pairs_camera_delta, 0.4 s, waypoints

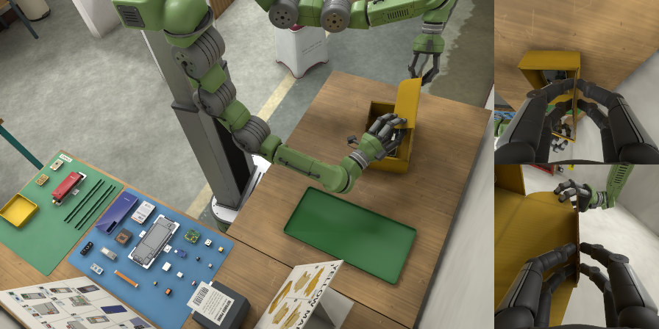R 452 -126 1141, 73 -68 5, -50 -59 -63, 3, tips 18 -8 145, 18 11 147, -18 10 146, -18 -9 146. L 575 -279 1268, -1 89 45, 93 18 -33, 0, tips 18 5 147, 18 -8 146, -18 -7 147, -18 6 146. Base. Camera 1128, -17 -57 -80

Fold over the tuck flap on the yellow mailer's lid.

R: position x=-35 y=+19 z=-19 rotation rx=+0.6 ry=-10.8 rz=+6.1 grip=+25 thumb thumb_x=+0 thumb_y=-12 thumb_z=+1 index index_x=+0 index_y=+13 index_z=-1 middle middle_x=+0 middle_y=+13 middle_z=+1 ring ring_x=+0 ring_y=-13 ring_z=+0 | L: position x=+0 y=+1 z=-1 rotation rx=-0.2 ry=-0.1 rz=-0.1 thumb thumb_x=+0 thumb_y=-16 thumb_z=-8 index index_x=+1 index_y=+24 index_z=-14 middle middle_x=+1 middle_y=+24 middle_z=-13 ring ring_x=+1 ring_y=-19 ring_z=-10 | base forward=+0 left=+0 turn_left=+0.0
